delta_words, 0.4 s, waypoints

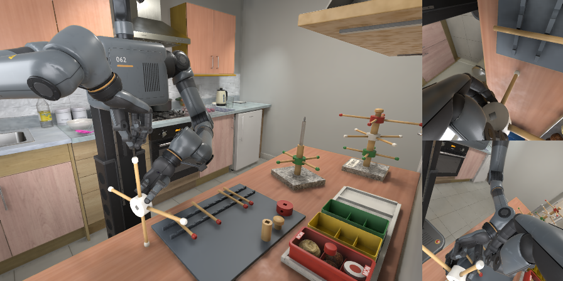R -190 159 495, 1 100 0, 52 -1 86, 0, tips 17 43 123, 24 52 125, 6 50 124, -13 40 63. L -183 337 504, -30 28 -91, 59 -69 -41, 45, tips 17 -12 124, 26 -74 124, 6 -74 125, -14 -43 56. Base. Camera 474, 0 30 95, 100 0 0

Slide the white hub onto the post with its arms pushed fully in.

R left 36 up 45 near 23 cw 2 tipleft 1t500500499i500497499m500499500r500501497 L left 1 up 4 tipaway 0 close 15t504457487i499521494m499522492r500500500 B500500500
